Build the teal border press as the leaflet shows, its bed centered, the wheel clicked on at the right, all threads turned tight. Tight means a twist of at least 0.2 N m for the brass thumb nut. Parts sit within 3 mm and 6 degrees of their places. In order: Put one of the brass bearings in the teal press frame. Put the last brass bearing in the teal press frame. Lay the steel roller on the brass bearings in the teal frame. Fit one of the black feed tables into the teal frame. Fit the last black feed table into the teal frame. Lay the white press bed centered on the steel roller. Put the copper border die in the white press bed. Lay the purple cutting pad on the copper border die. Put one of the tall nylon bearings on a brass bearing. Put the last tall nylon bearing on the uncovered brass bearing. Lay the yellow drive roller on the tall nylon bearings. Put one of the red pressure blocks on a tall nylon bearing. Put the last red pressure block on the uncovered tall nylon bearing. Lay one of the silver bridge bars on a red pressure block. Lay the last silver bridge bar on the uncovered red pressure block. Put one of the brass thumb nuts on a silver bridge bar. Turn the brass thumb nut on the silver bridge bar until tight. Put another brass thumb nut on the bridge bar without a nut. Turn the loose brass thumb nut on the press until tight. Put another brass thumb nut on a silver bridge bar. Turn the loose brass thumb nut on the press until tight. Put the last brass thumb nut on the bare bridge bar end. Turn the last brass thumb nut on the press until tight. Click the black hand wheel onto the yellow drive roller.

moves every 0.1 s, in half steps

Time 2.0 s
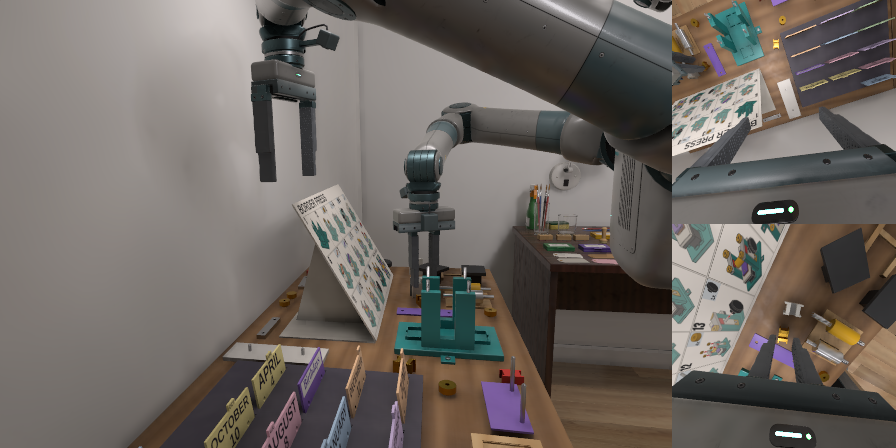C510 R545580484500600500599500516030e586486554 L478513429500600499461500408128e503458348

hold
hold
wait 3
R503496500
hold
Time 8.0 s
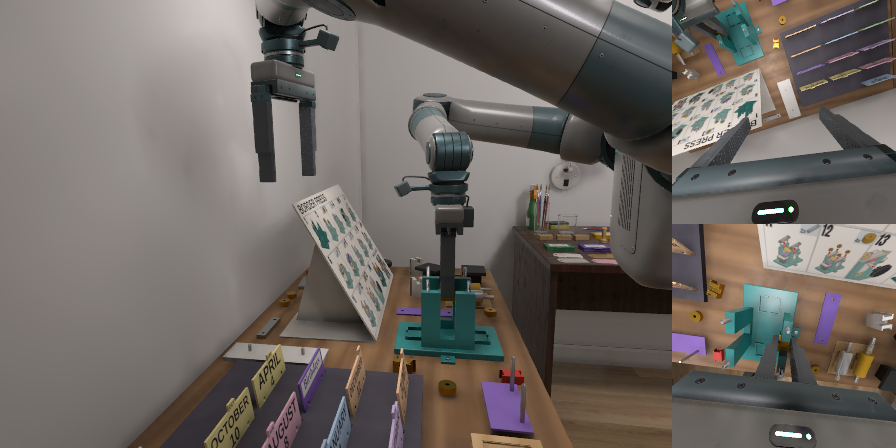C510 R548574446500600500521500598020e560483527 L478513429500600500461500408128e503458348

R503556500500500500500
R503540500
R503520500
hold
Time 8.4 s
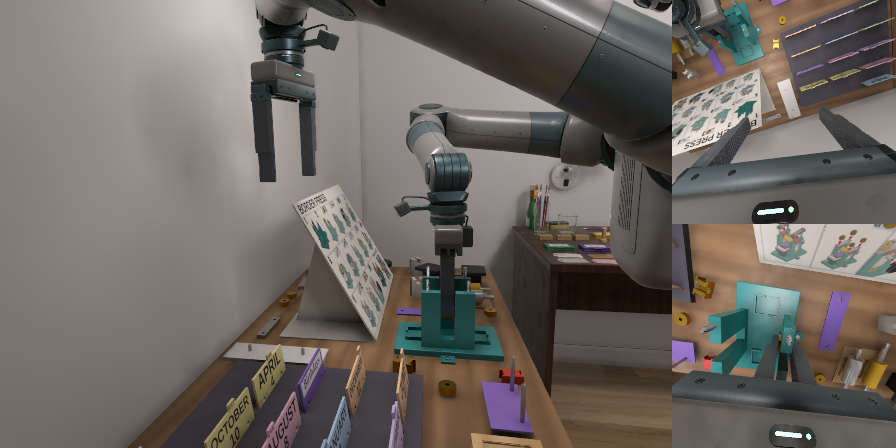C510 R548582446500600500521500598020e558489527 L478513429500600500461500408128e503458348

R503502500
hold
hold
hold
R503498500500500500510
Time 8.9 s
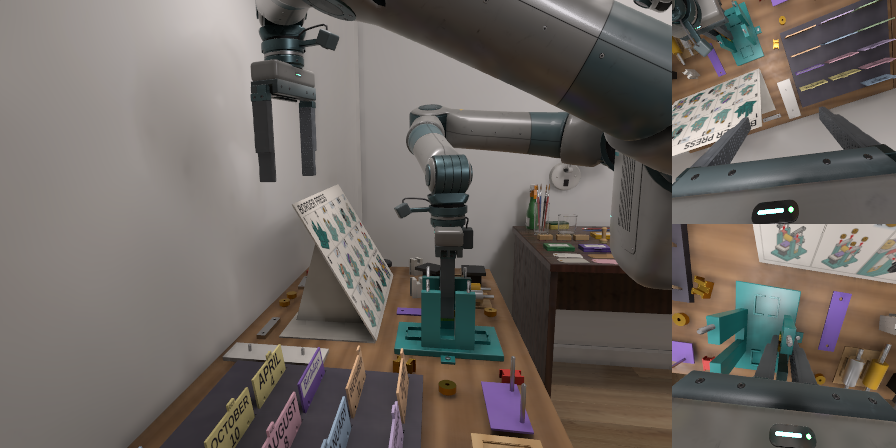C510 R548582446500600500521500598020e558489527 L478513429500600500461500408128e503458348

R503498500500500500508
hold
hold
R502488501
R502468501
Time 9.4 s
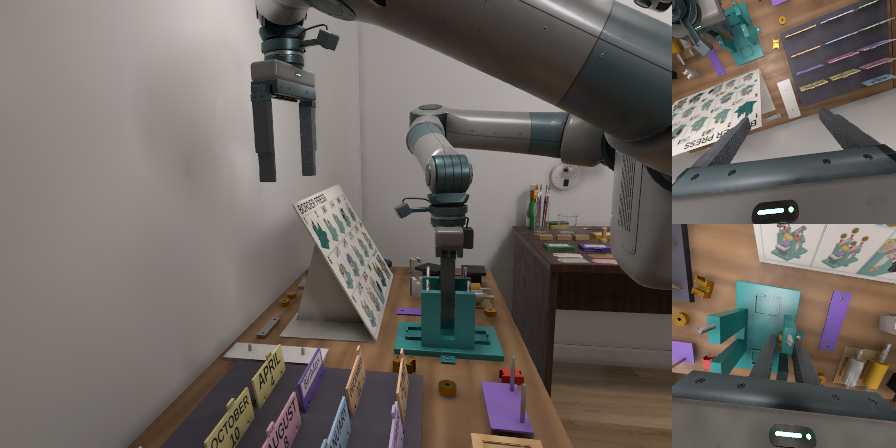C510 R549582446500600500521500598028e558489527 L478513429500600500461500408128e503458348

R502438501
R503408500
R494384491500502500500e517422497
R486374475500506500500e511414484
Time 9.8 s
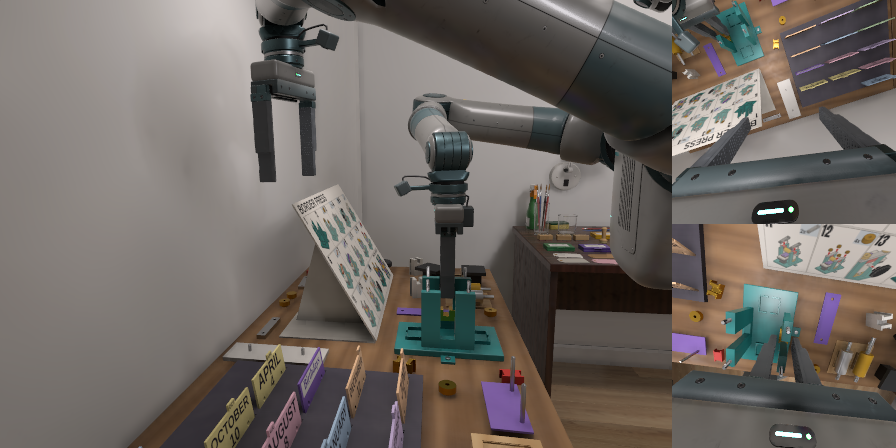C510 R548570446500600500521500598028e561481527 L478513429500600500461500408128e503458348

R468386451500512500497e495422458
R451410424500518500500e474444428
R434442403500522500500e457466404
R424468388500526500500e448486390
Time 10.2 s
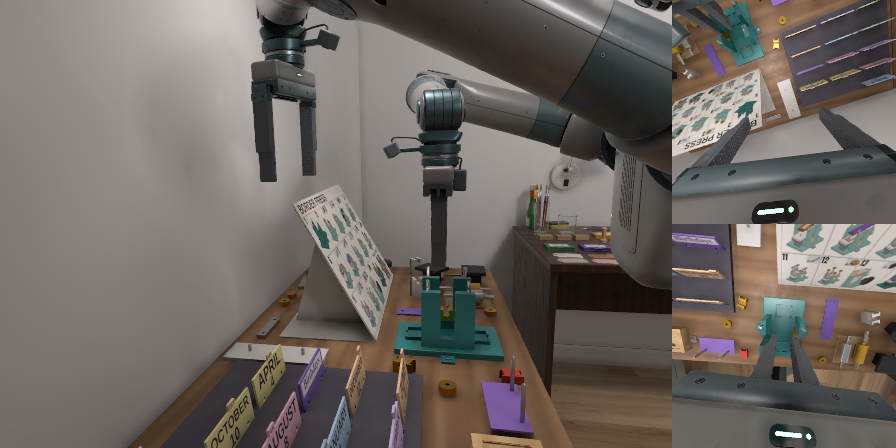C510 R541554436500600500529500596025e558469517 L478513429500600499461500408128e503458348

R423494387500526500500e447502384
R426512392500526500500e449518388
R436534406499522502500e455528400
R449554423499518502500
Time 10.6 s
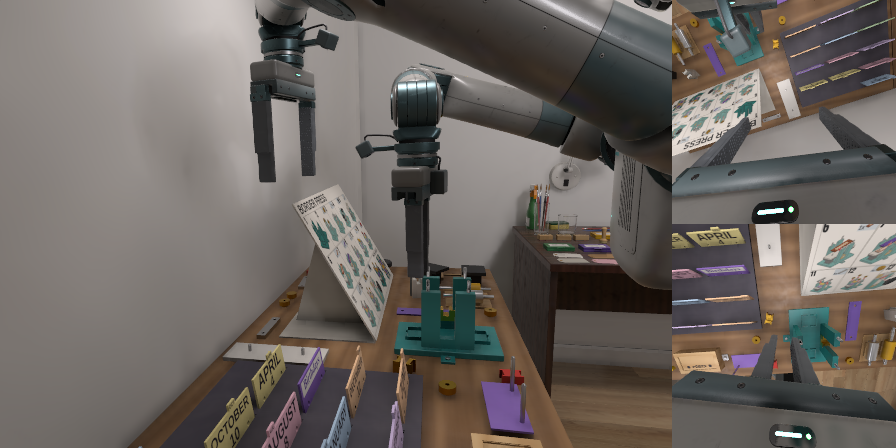C510 R528554418501600500543499590025e549470498 L478513428500600500461500408128e503458348

R463572445499514502500
R477582467
R488586482
R496584492
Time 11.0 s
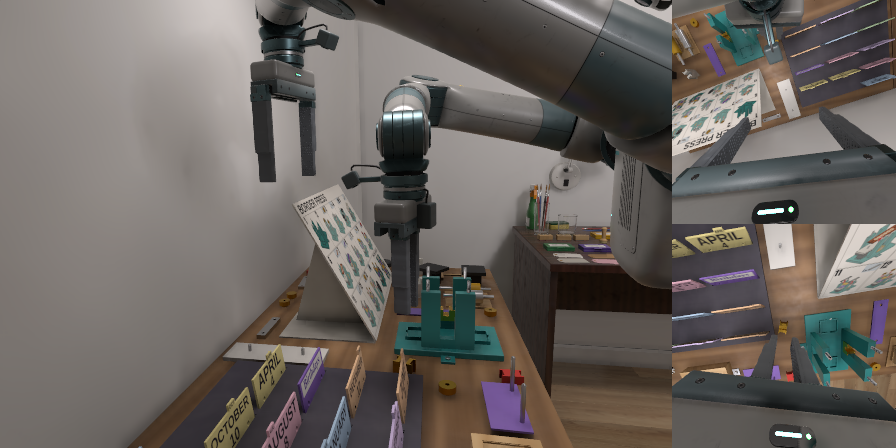C510 R523567411501600500548499588025e545478490 L478513429500600500461500408128e503458349

R501578498499502502500
R503566500
R503548502
R504528501
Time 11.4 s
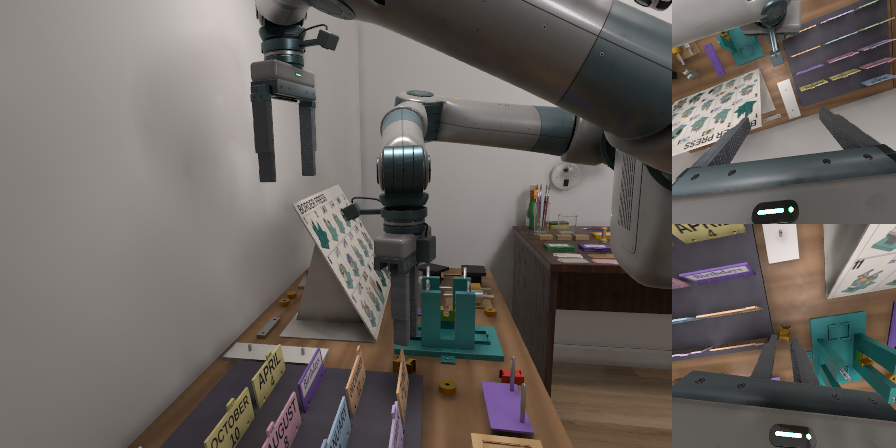C510 R523578410501600500549500587025e543486489 L478513429500600500461500408128e503458348

hold
hold
R502498501
R502498501
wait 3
R503498502
hold
hold
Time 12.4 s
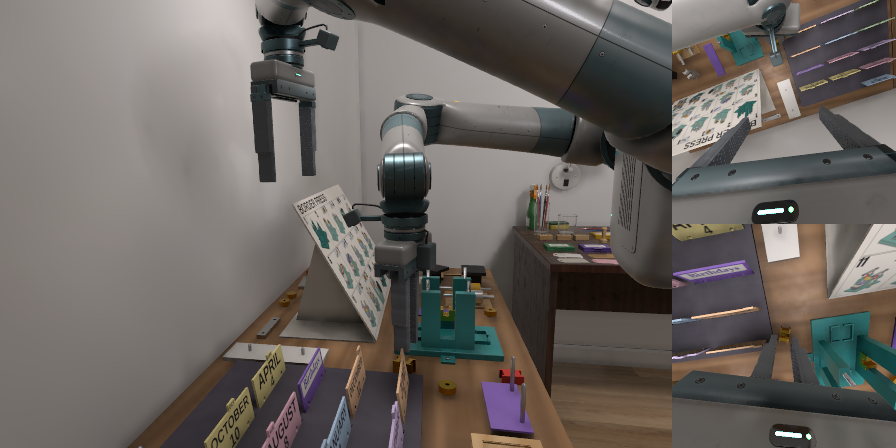C510 R523580410501600500549500587025e543487489 L478513429500600500461500408128e503458348

R500516503
R499536504499502502500
R499548504
R499548504
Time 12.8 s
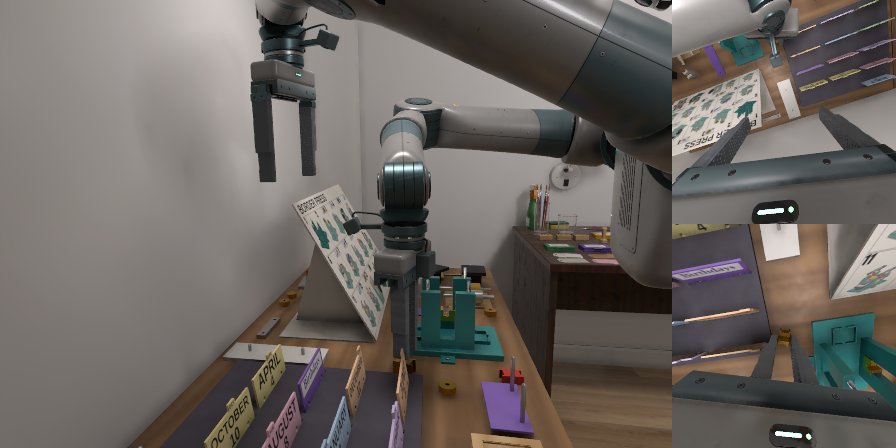C510 R523585411500600500549500587025e543490489 L478513429500600500461500408128e503458348

R500532503
R502518501
hold
hold
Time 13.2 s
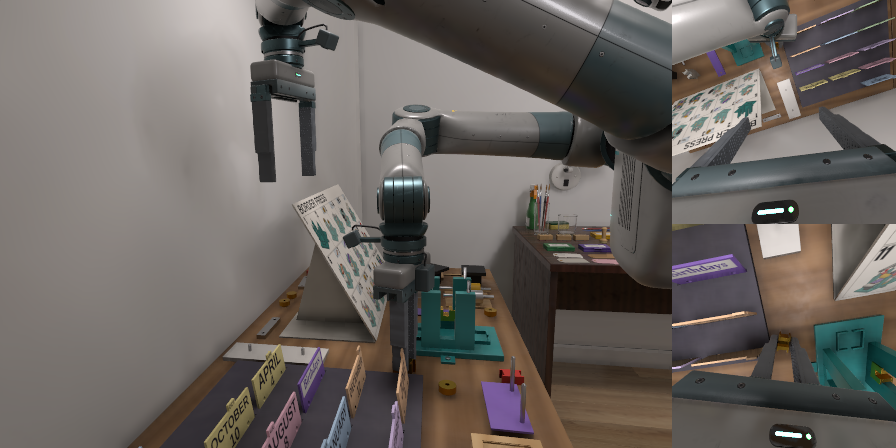C510 R522589411500600499550501587025e542493489 L478513429500600500461500408128e503458348

hold
R502498501502500501475
hold
hold
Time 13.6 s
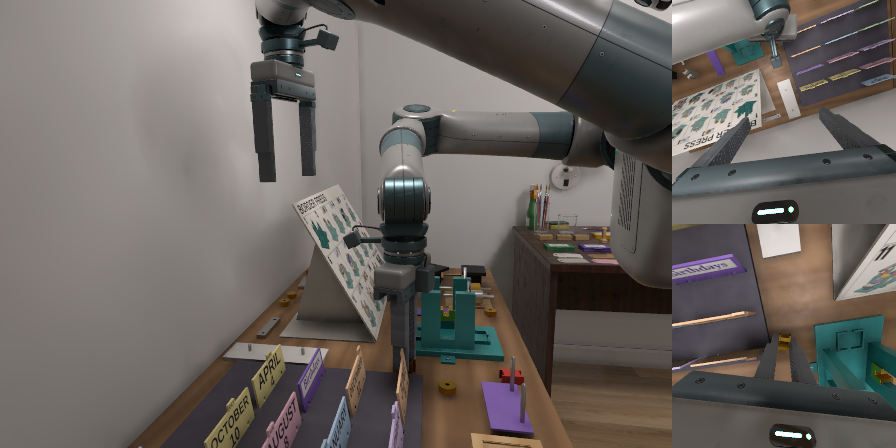C510 R522589411500600500550500587020e542493489 L478513429500600500461500408128e503458348

hold
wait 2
R504476501e502486501
R504452501e505466503
R503418500
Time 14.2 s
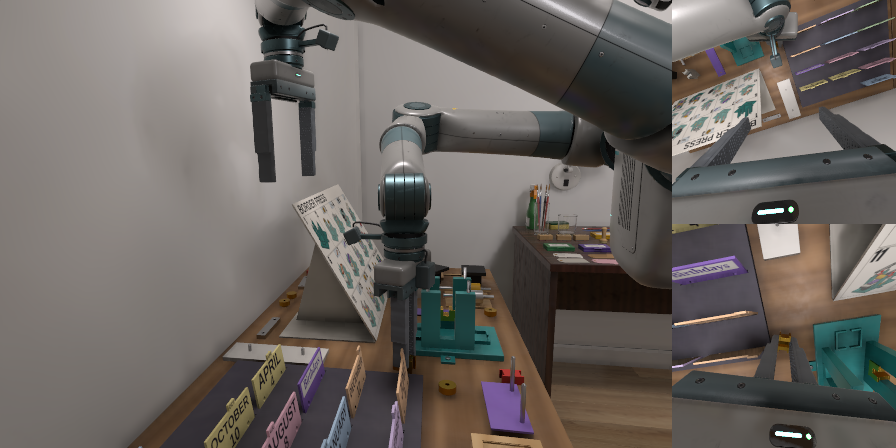C510 R522586411499600500550500587020e543490489 L478513429500600500461500408128e503458348

R503392500
R504368501
R508360506498498499500
R526370518498490499500
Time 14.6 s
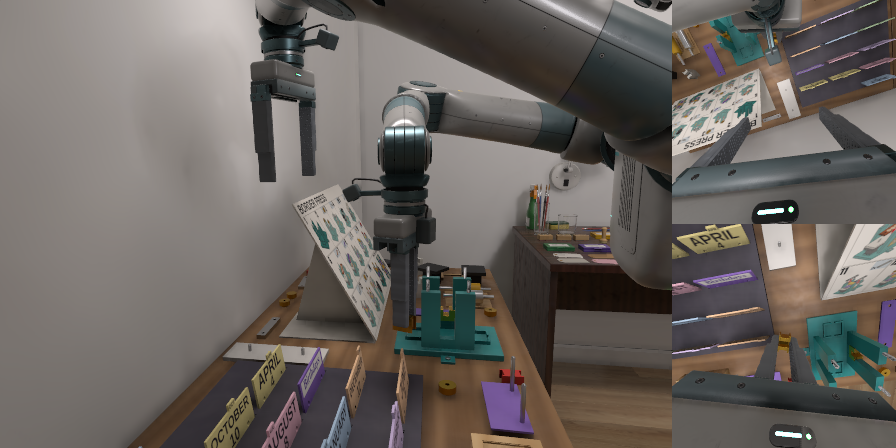C510 R523570411499600500550500587020e545479490 L478513429500600500461500408128e503458348

R548388533500482500500
R575422553500470500500e534450563
R595456567501460498500e535466576
R597492568501460498500
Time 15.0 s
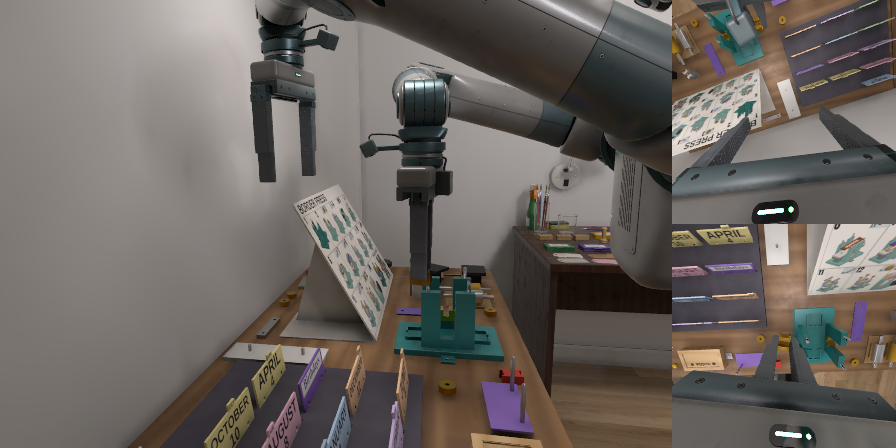C510 R532553418499600499537501593020e550469500 L478513429500600500461500408128e503458349

R585518560501464498500
R557536540501476498500
R533542523
R516532509
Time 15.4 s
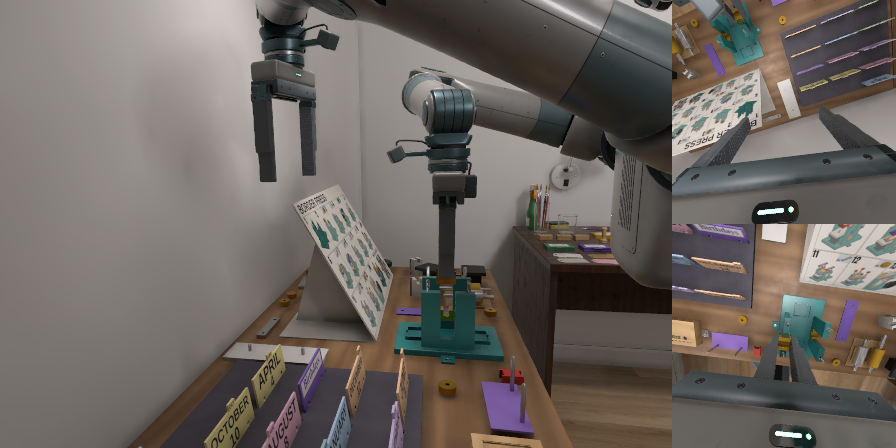C510 R543557426500600500521500598020e553471508 L478513429500600500461500408128e503458348

R508518503
hold
hold
hold
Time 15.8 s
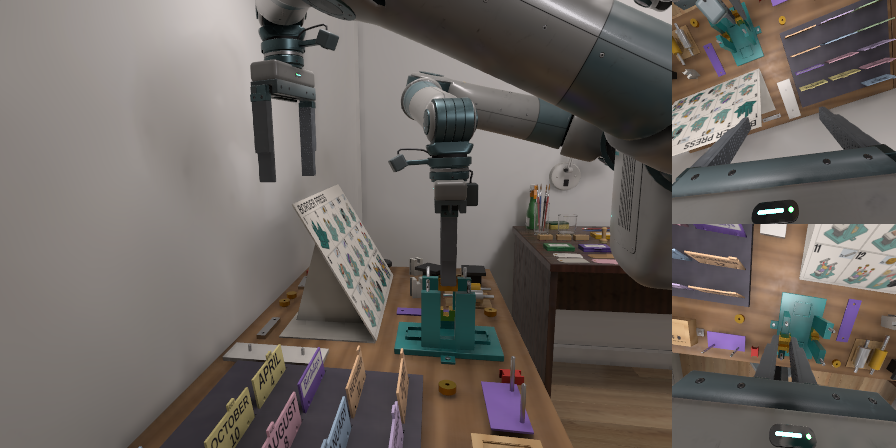C510 R544560426500600500521500598020e552473508 L478513429500600500461500408128e503458348

hold
R502502501
R504506501
R504510501
R504510501
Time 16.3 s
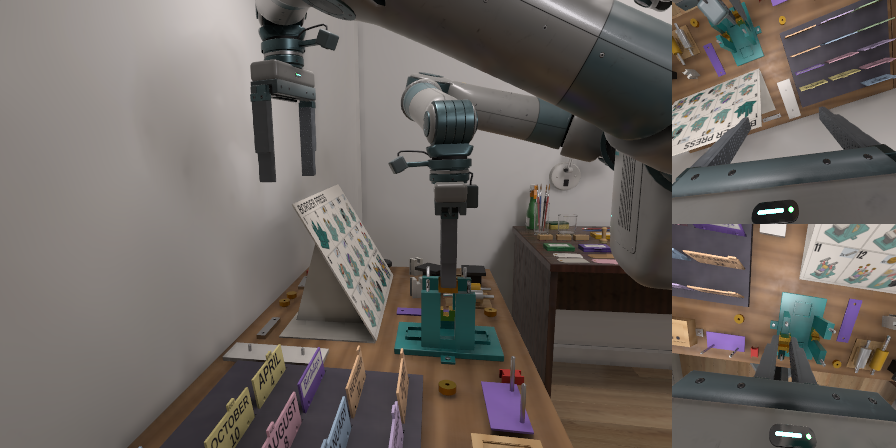C510 R544561426500600500521500598020e552473508 L478513429500600500461500408128e503458348

hold
hold
hold
hold
R502518501
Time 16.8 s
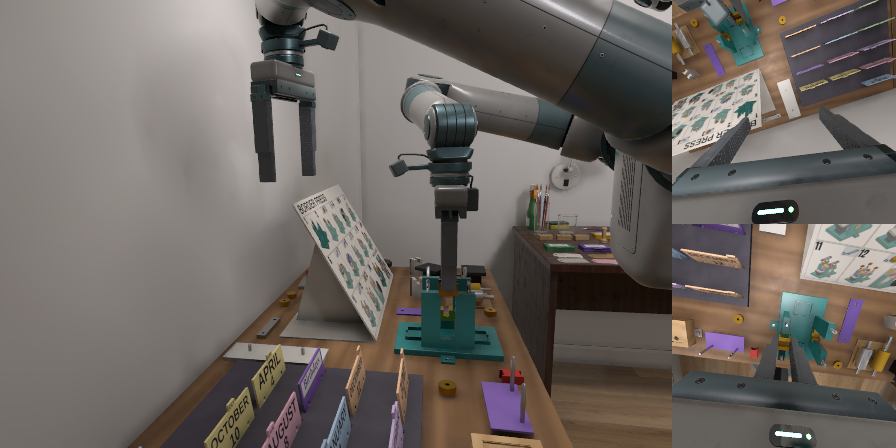C510 R544562426500600500521500598020e552474508 L478513429500600500461500408128e503458348

R502540501
R502562501
R503574500
R503576500e486550495
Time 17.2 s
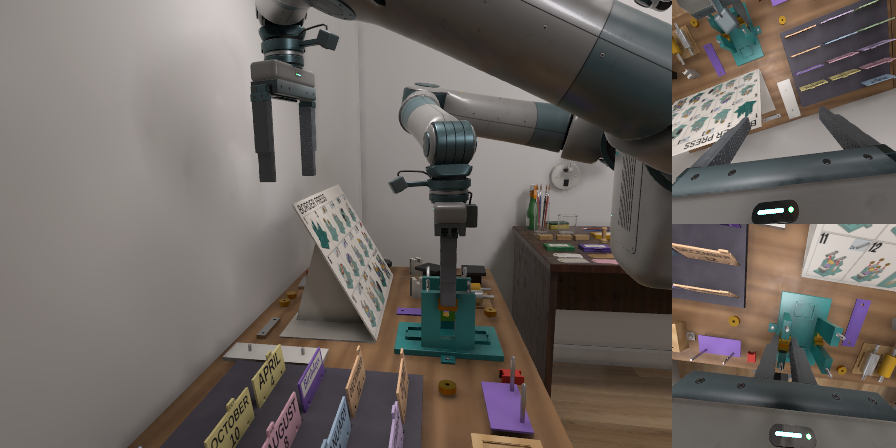C510 R544570426500600500521500598020e550480507 L478513429500600500461500408128e503458348

R503572500
R503556500
R503538500
R504520501
